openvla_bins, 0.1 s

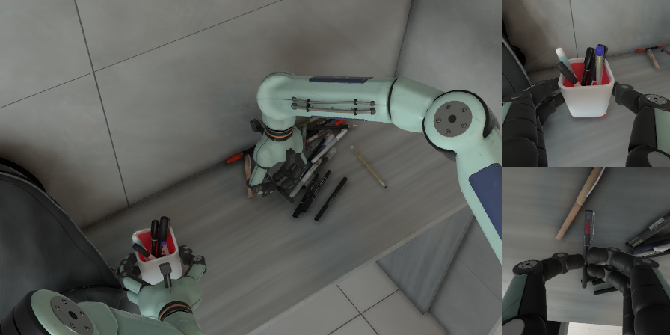R 58 43 1368, 1 66 75, 81 -45 39, 4, tips 0 -14 159, 15 12 160, -15 13 160. L -185 186 1196, -29 -39 87, 95 -25 21, 77, tips 0 51 177, 15 -48 178, -15 -48 178. Camera 1105, 0 -65 -76

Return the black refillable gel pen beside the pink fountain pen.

127 129 134 128 128 128 0 128 128 128 128 128 128 128 128 128 128 128 128 128 128 128 104 128 128 128 128 128 128 128 128 128
